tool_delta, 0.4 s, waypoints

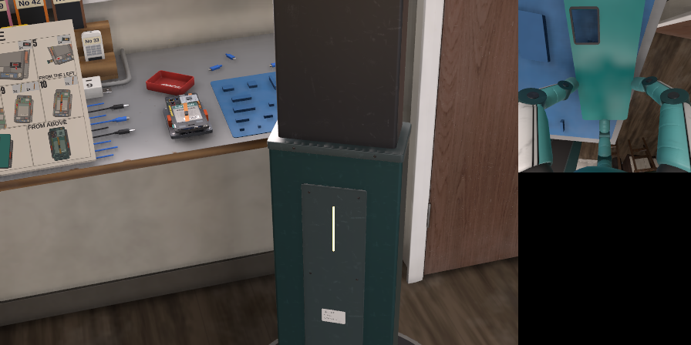R 169 948 1830, 1 100 0, 99 -1 -13, 82, tips 0 -50 152, 44 25 152, -41 24 152. Base. Camera 979, -3 55 83, 100 5 0

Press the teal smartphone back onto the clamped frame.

R481468495500500501486t500517497i479488496m520489495 B500500500
